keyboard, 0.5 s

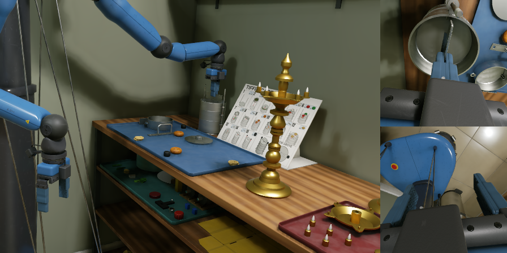R -361 509 1024, 0 100 0, -24 0 -97, 94. L 142 274 1823, 0 100 0, -81 0 -58, 2. Base. Camera 1308, 2 24 97, 100 -8 0

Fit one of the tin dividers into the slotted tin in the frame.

L> d1 f3 s1 x2
